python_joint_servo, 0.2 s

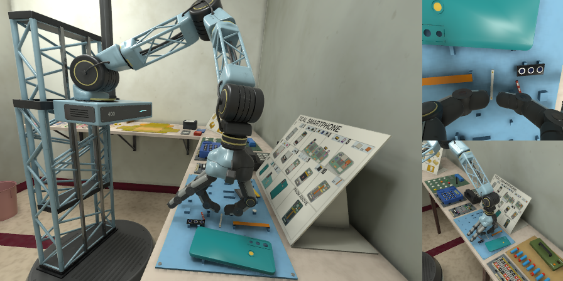R joints -15 61 -49 102 56 50 110, 663 -234 23, -8 -1 -100, -99 -12 8, 9, tips 0 -17 158, 30 125 157, 0 15 160, -30 121 161. Torso joints 531. Camera 740 -684 314, -25 94 -22, 96 27 6
arm.servo_j([-0.253, 1.057, -0.863, 1.788, 0.979, 0.880, 1.927])
arm.gripper.move(0.009)
arm.move_thumb(0.000, -0.017, 0.158)
arm.move_index(0.030, 0.125, 0.157)
arm.move_middle(0.000, 0.015, 0.160)
arm.move_ring(-0.030, 0.121, 0.161)
torso.move(0.531)

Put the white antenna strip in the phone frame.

arm.servo_j([-0.249, 1.068, -0.851, 1.785, 0.988, 0.869, 1.924])
arm.move_ring(-0.030, 0.125, 0.157)
